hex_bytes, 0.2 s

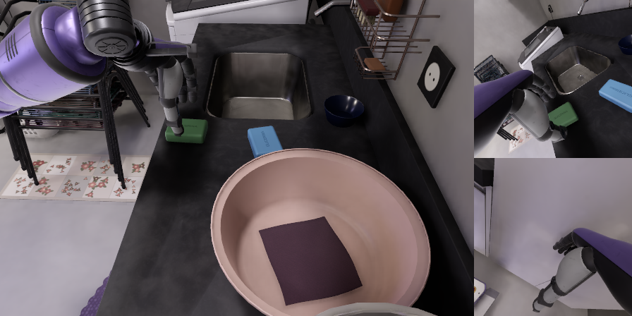R -407 657 -502, 0 100 0, 100 0 -6, 168, tips 26 -19 216, 37 182 218, 7 183 220, -22 184 213, -49 181 180. L -145 502 687, 9 100 2, -11 3 -99, 106, tips 27 -16 218, 37 -148 219, 7 -148 219, -22 -149 213, -48 -153 191. Camera 1508, -1 70 71, 100 1 0

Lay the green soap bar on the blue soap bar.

8008008008008008000008008008008008008008008008008008008008008008008097F58378008008006D47FE7BC8008008428008008427FF80083E800800843801
